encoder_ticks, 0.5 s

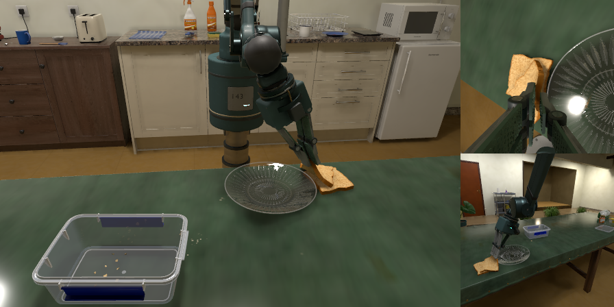R joints 4 43 143 27 93 -22, 861 78 79, -2 45 -89, 31 -85 -44, 7. Torso joints 185. Camera 1585 -212 491, -88 10 -47, 11 99 0
2094,2541,3671,2352,3105,1802,7,185

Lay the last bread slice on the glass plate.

2090,2530,3664,2352,3103,1806,8,185
